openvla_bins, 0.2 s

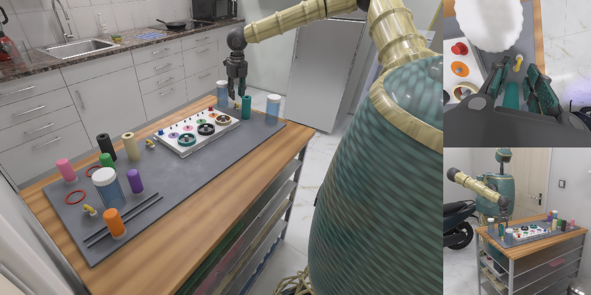R 68 -247 1090, 2 80 60, 93 -23 28, 34. Base. Camera 546, -2 -80 -60

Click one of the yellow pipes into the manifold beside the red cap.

129 132 131 128 128 128 78 128 128 128
